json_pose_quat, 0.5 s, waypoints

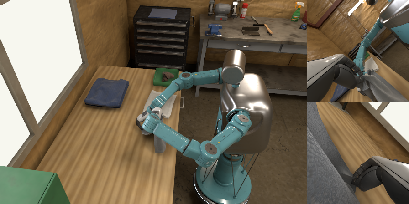R 643 83 837, -2 0 -100, 96 27 -2, 0, tips 17 41 123, 22 56 125, 4 56 124. L 525 243 1078, 2 -37 -93, -3 93 -37, 0, tips 16 -42 123, 21 -59 126, 3 -53 124. Base. Camera 409 1161 1979, 12 -76 -64, -99 -16 1
{"right": {"position": [0.643, 0.083, 0.837], "rotation": [0.005, -0.602, -0.798, 0.006], "gripper": 0.000, "thumb": [0.017, 0.041, 0.123], "index": [0.022, 0.056, 0.125], "middle": [0.004, 0.056, 0.124]}, "left": {"position": [0.525, 0.243, 1.078], "rotation": [0.006, -0.019, 0.981, -0.191], "gripper": 0.000, "thumb": [0.016, -0.042, 0.123], "index": [0.021, -0.059, 0.126], "middle": [0.003, -0.053, 0.124]}, "base": [0.000, 0.000, 0.000]}

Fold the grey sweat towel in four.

{"right": {"position": [0.651, 0.052, 0.884], "rotation": [0.001, -0.622, -0.783, 0.003], "thumb": [0.021, 0.075, 0.104], "index": [0.019, 0.032, 0.113], "middle": [0.005, 0.044, 0.119]}, "left": {"position": [0.525, 0.243, 1.077], "rotation": [0.001, -0.016, 0.982, -0.190], "thumb": [0.020, -0.075, 0.104], "index": [0.019, -0.031, 0.112], "middle": [0.005, -0.043, 0.118]}}
